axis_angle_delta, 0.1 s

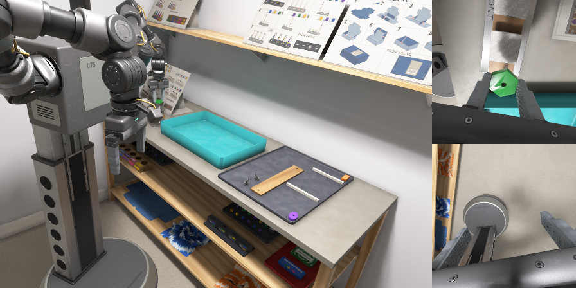R 420 -258 349, 1 0 -100, 13 -99 0, 110. L -91 653 148, 1 0 -100, 59 81 1, 39. Base. Camera 854 -792 733, -32 84 -44, 91 40 9

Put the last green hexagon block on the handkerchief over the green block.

right position: 0.2 0.0 -0.1; rotation: 0.27 0.96 0.03 0.2
left position: 0.2 0.0 0.0; rotation: 0.32 0.95 -0.05 0.2; gripper: 3.1
base: -3.0 -0.1 2.0
